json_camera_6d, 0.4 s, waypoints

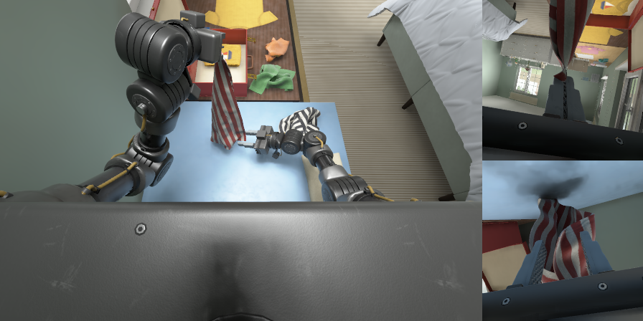R 8 -94 834, -88 -11 45, -31 87 -38, 46. L -62 -278 443, 31 -57 76, -94 -32 14, 2. Base. Head 0 66. Camera 1617, 0 -41 -91
{"right": {"position": [0.008, -0.094, 0.834], "rotation": [0.352, 0.480, 0.804, -0.311, 0.870, -0.383], "gripper": 0.046}, "left": {"position": [-0.062, -0.278, 0.443], "rotation": [-0.162, 0.758, 0.632, -0.938, -0.318, 0.140], "gripper": 0.002}, "base": [0.000, 0.000, 0.000], "head": [-0.002, 1.153]}

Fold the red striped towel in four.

{"right": {"position": [0.005, -0.095, 0.836], "rotation": [0.354, 0.480, 0.803, -0.312, 0.870, -0.382], "gripper": 0.046}, "left": {"position": [-0.062, -0.278, 0.443], "rotation": [-0.163, 0.757, 0.633, -0.937, -0.319, 0.140], "gripper": 0.000}, "base": [0.000, 0.000, 0.000], "head": [-0.002, 1.153]}
